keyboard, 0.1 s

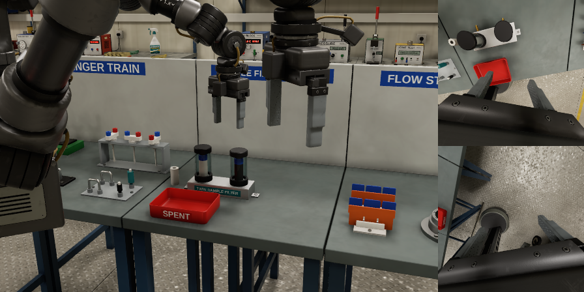R 107 192 677, 0 100 0, 36 0 -93, 110. L 21 332 1244, -1 100 0, 71 0 -70, 74. Base. Camera 591, 0 31 95, 100 2 0

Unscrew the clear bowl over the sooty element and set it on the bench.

L> d5 f16 w18 q2
